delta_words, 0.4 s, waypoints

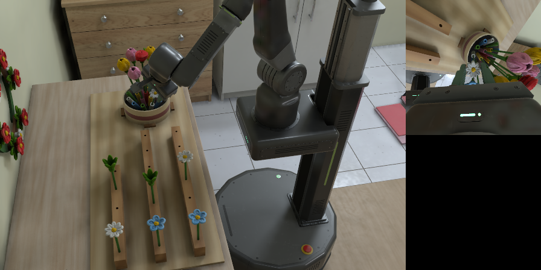R -149 870 1093, -22 86 45, -65 -47 59, 34. Base. Camera 1030, 0 69 72, 100 0 0

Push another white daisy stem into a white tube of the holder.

R right 0 tipaway 0 open 16 B500500500
